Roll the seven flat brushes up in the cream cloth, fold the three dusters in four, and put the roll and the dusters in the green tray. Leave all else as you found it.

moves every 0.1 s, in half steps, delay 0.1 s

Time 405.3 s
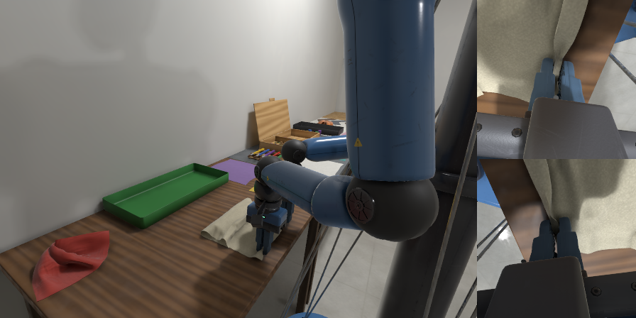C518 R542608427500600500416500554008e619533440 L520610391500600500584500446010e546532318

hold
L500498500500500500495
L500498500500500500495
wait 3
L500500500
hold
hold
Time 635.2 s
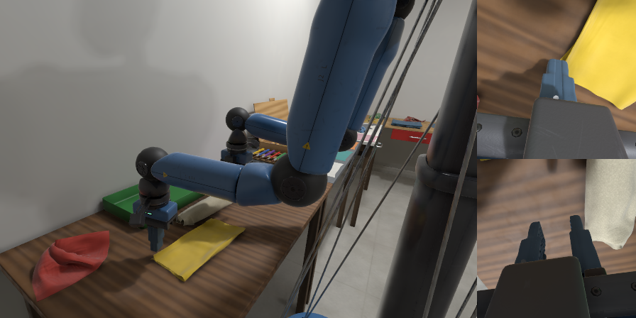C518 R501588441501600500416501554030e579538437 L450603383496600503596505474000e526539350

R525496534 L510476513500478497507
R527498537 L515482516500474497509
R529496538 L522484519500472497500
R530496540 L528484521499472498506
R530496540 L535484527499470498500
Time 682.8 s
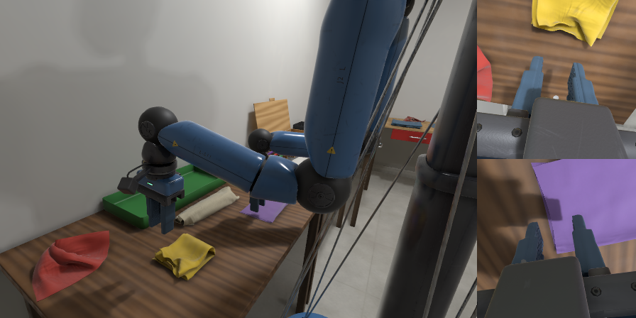C518 R519602434504600506554493584035e596539436 L457581370496600503584505446030e535539346

R500504500
R500510500
R500516500
R500520500
R500522500
R501522502
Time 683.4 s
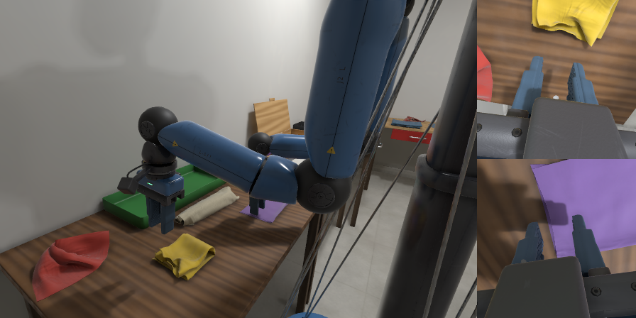C518 R519606434504600506554493584035e596540436 L457581370496600503584505447030e535539346

R501518502
R500512500
hold
R500502500
hold
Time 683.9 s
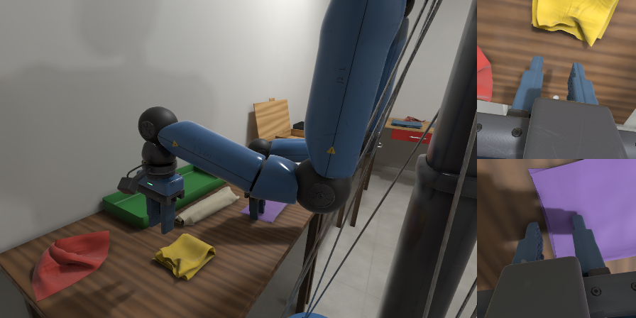C518 R519609434504600506554493584035e595540436 L457581370496600503584505447030e535539346

hold
hold
R500504500
R500508500
R500508500
R500508500
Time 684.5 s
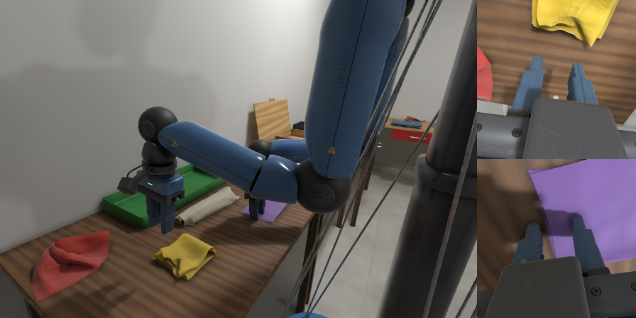C518 R519610434504600506554493584035e595539436 L458580370495600503584505446030e535539346

hold
R501506502500500500494
R502506503
R504506505502500499487
R505506506
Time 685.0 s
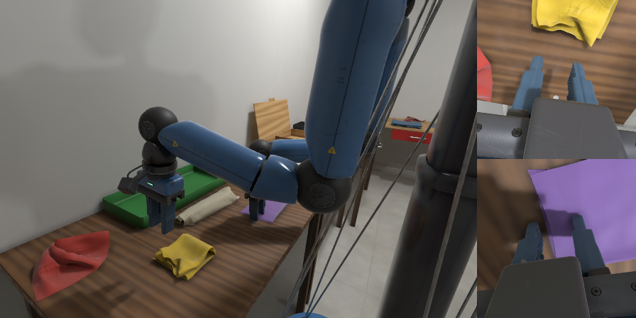C518 R519610434503600505554494584035e596539436 L458581370496600503584505447030e535539346

R506504508502500499490
R507504510
R505506506500500500495
R505506506
R504506505
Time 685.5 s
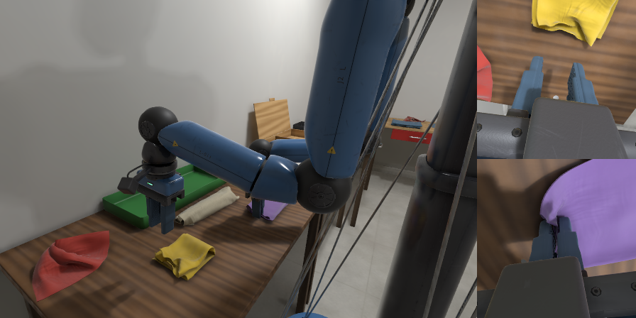C518 R519610436503600505554494584008e596539436 L458580370495600503584505446030e535539346

R506506505502500499500
R506506505
hold
R505506504
hold
